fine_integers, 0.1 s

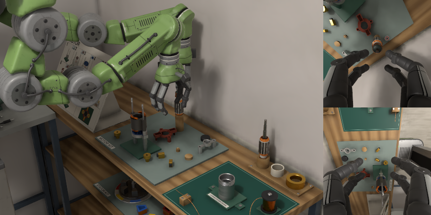R 457 -228 243, 0 0 -100, -100 -1 0, 57, tips 18 -36 146, 18 37 146, -18 37 146, -18 -37 146. L 642 -56 203, 0 0 -100, 63 78 0, 33, tips 18 25 147, 18 -25 147, -18 -25 147, -18 25 147. Base. Camera -329 -1300 927, 51 73 -46, 81 -59 -5
45702,-22762,24311,-22288,22087,36,5744,1811,-3630,14602,1842,3714,14631,-1842,3715,14637,-1842,-3732,14632,64169,-5592,20252,10444,29578,-31,3335,1842,2461,14687,1842,-2474,14655,-1842,-2531,14685,-1842,2519,14669,0,0,0

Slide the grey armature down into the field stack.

45707,-22750,24313,-22299,22099,17,5726,1807,-3642,14603,1842,3678,14628,-1842,3742,14574,-1842,-3728,14634,64233,-5564,18324,10437,29554,-38,3354,1842,2467,14685,1842,-2541,14646,-1842,-2540,14680,-1842,2527,14663,-15,2,0
